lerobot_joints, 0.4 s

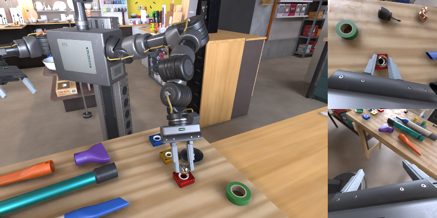R joints 86 29 -63 121 -65 0 -98, 469 4 157, 13 74 -66, 96 7 26, 110. L joints -30 111 11 92 -43 -8 -44, 527 689 50, 49 29 -82, 52 -86 1, 31. Torso joints 624. Camera 933 780 458, -83 -31 -47, -35 94 0
{"right_j1.pos": 85.7, "right_j2.pos": 29.2, "right_j3.pos": -62.9, "right_j4.pos": 120.9, "right_j5.pos": -65.3, "right_j6.pos": -0.2, "right_j7.pos": -97.6, "right_grip.pos": 100, "left_j1.pos": -30.4, "left_j2.pos": 110.7, "left_j3.pos": 10.7, "left_j4.pos": 92.4, "left_j5.pos": -43.3, "left_j6.pos": -7.8, "left_j7.pos": -43.6, "left_grip.pos": 28, "t1.pos": 623.7}

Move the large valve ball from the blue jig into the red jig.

{"right_j1.pos": 85.7, "right_j2.pos": 29.2, "right_j3.pos": -62.9, "right_j4.pos": 121.0, "right_j5.pos": -65.3, "right_j6.pos": -0.2, "right_j7.pos": -97.6, "right_grip.pos": 100, "left_j1.pos": -32.7, "left_j2.pos": 110.2, "left_j3.pos": 10.8, "left_j4.pos": 92.5, "left_j5.pos": -41.2, "left_j6.pos": -9.0, "left_j7.pos": -43.7, "left_grip.pos": 23, "t1.pos": 623.8}
